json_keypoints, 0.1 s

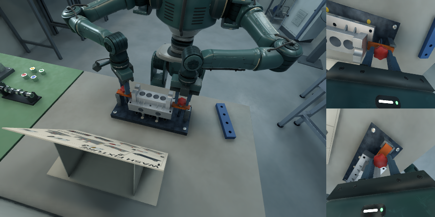R 421 -180 137, 0 1 -100, -66 -75 -1, 36. L 423 78 136, 0 0 -100, -3 100 0, 36. Base. Camera 863 77 618, -62 -11 -78, -24 97 6
{"right": {"points": [420.8, -180.4, 257.1, 439.8, -158.4, 137.3, 403.0, -200.7, 136.8]}, "left": {"points": [422.1, 77.5, 255.7, 421.9, 105.6, 135.8, 423.4, 49.8, 135.7]}, "base": [0.0, 0.0, 0.000]}

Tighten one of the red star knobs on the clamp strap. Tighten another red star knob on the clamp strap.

{"right": {"points": [421.2, -181.8, 256.1, 432.5, -177.1, 136.3, 413.4, -184.3, 135.9]}, "left": {"points": [421.0, 76.4, 254.7, 425.6, 86.0, 134.8, 416.4, 68.3, 134.7]}, "base": [-0.1, -0.2, 0.000]}
